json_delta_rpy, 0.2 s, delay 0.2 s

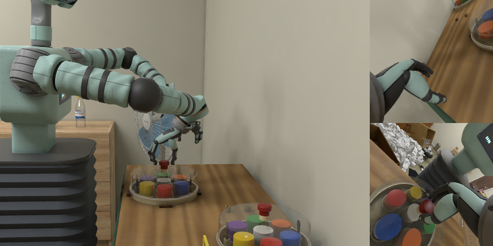R 400 -75 966, -1 1 -100, -100 4 1, 42, tips 12 12 105, 18 66 105, 3 67 105. L 504 194 978, 0 -1 -100, -87 49 0, 60, tips 13 -3 105, 17 -76 106, 3 -76 105. Base. Camera 348 -1365 1330, 9 98 -18, 100 -9 2

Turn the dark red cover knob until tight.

{"right": {"grip": 0.39, "thumb": {"thumb_x": 0.0, "thumb_y": 1.7, "thumb_z": 0.0}, "index": {"index_x": 0.0, "index_y": -1.1, "index_z": 0.0}, "middle": {"middle_x": 0.0, "middle_y": -1.9, "middle_z": 0.0}}}
